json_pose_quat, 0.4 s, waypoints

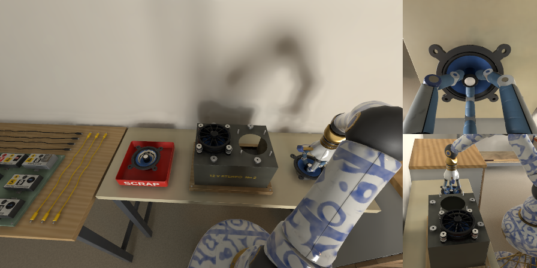R 462 -299 66, 0 0 -100, 87 -50 0, 26, tips 0 -20 146, 18 10 146, -18 11 146. Base. Camera 21 155 711, 69 4 -73, 5 -100 0
{"arm": {"position": [0.462, -0.299, 0.066], "rotation": [0.002, 0.865, 0.501, 0.000], "gripper": 0.026, "thumb": [0.000, -0.020, 0.146], "index": [0.018, 0.010, 0.146], "middle": [-0.018, 0.011, 0.146]}, "base": [0.000, 0.000, 0.000]}

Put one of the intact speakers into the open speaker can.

{"arm": {"position": [0.462, -0.298, 0.118], "rotation": [0.003, 0.865, 0.501, 0.001], "gripper": 0.010, "thumb": [0.000, 0.006, 0.131], "index": [-0.012, -0.007, 0.124], "middle": [0.013, -0.009, 0.124]}}
